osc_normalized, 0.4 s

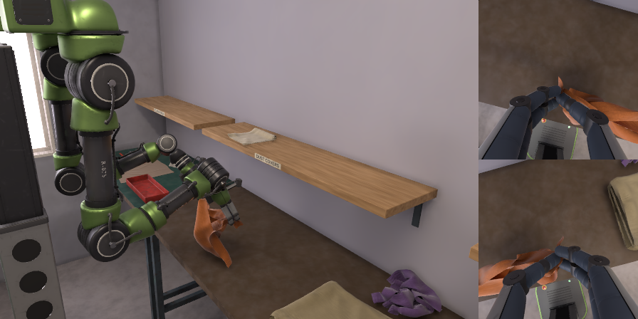R 481 -133 1000, 40 -7 -91, -17 -98 0, 0, tips 0 -6 143, 12 4 144, -12 7 145. L 484 99 1000, 40 7 -92, 17 -98 0, 0, tips 0 5 146, 12 -4 146, -12 -6 148. Base. Camera -126 -1083 1607, 52 79 -33, 83 -55 0

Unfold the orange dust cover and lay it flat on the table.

[-0.050, -0.134, 0.301, -0.013, -0.101, 0.005, 1.00, 0.000, 0.000, 0.000, 0.000, 0.000, 0.000, 0.000, 0.000, 0.000, -0.047, -0.044, 0.301, 0.021, -0.106, -0.001, 1.00, 0.000, 0.000, 0.000, 0.000, 0.000, 0.000, 0.000, 0.000, 0.000, 0.000, 0.000, 0.000]
